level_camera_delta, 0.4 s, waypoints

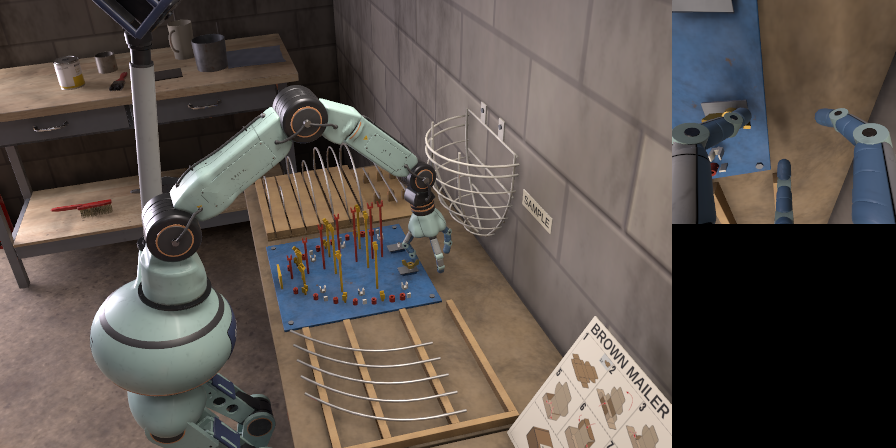R 185 1016 1440, 18 98 -2, 93 -17 -31, 81, tips 0 -50 146, 41 24 147, -41 24 147. Base. Camera 1871, -4 53 85, 100 7 0

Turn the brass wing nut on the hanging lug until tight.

R480502476489501509498t500503501i501500500m499500500 B500499500
